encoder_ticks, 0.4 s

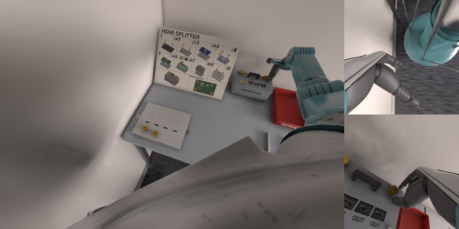R joints 26 54 11 41 32 -51 15, 388 -765 950, -1 2 -100, 57 -82 -2, 15, tips 15 25 124, 15 66 125, 6 44 74. L joints -34 12 -9 79 10 -49 6, -22 257 644, -71 0 -70, -70 3 71, 96, tips 15 12 123, 21 -106 124, 4 -106 125. Torso joints 437. Base. Head -26 57. Camera 94 -30 1480, 49 -23 -84, -43 -90 0
2339,2660,2173,2510,2416,1471,2221,15,15,25,124,15,66,125,6,44,74,1661,2187,1943,2949,2158,1487,2122,96,15,12,123,21,-106,124,4,-106,125,437,0,0,2048,1758,2701

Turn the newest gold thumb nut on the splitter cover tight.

2444,2638,2122,2430,2373,1491,2213,17,15,24,124,15,68,125,6,44,74,1662,2187,1943,2949,2158,1485,2122,96,15,12,123,21,-106,124,4,-106,125,437,0,0,2048,1759,2701
